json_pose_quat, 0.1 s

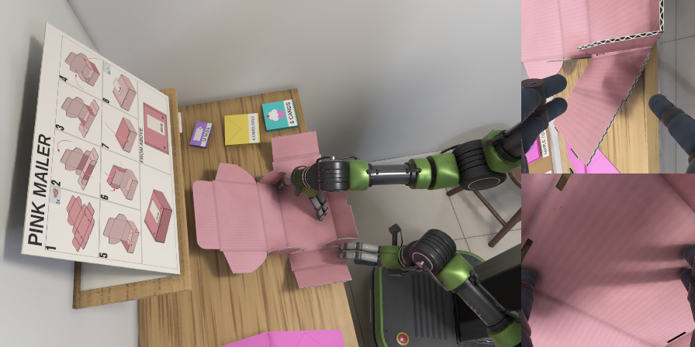R 581 -179 837, 4 8 -100, -85 53 1, 126, tips 0 -75 146, 12 74 147, -12 74 146. L 442 -7 895, 83 -9 -55, -55 2 -83, 74, tips 0 46 146, 12 -45 147, -12 -45 147. Base. Camera 603 267 1966, 9 -42 -90, -99 -10 -5
{"right": {"position": [0.581, -0.179, 0.837], "rotation": [0.038, -0.484, 0.874, 0.028], "gripper": 0.126, "thumb": [0.000, -0.075, 0.146], "index": [0.012, 0.074, 0.147], "middle": [-0.012, 0.074, 0.146]}, "left": {"position": [0.442, -0.007, 0.895], "rotation": [0.308, -0.602, 0.644, -0.359], "gripper": 0.074, "thumb": [0.000, 0.046, 0.146], "index": [0.012, -0.045, 0.147], "middle": [-0.012, -0.045, 0.147]}, "base": [0.000, 0.000, 0.000]}

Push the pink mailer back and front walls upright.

{"right": {"position": [0.580, -0.179, 0.827], "rotation": [0.037, -0.486, 0.872, 0.030], "gripper": 0.117, "thumb": [0.000, -0.069, 0.148], "index": [0.012, 0.058, 0.152]}, "left": {"position": [0.453, -0.001, 0.915], "rotation": [0.234, -0.654, 0.623, -0.360], "gripper": 0.120, "thumb": [0.000, 0.071, 0.146], "index": [0.012, -0.071, 0.147], "middle": [-0.012, -0.071, 0.147]}}
